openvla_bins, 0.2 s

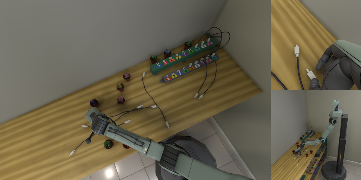R -245 199 849, 7 42 91, -74 -59 33, 12, tips 22 34 129, 23 78 131, 8 52 90, -14 49 80. Base. Camera 840, -11 -37 -92

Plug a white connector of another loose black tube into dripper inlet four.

128 131 133 128 128 129 14 128 129 128 128 126 128 128 128 128 128 128 128 128 128 128
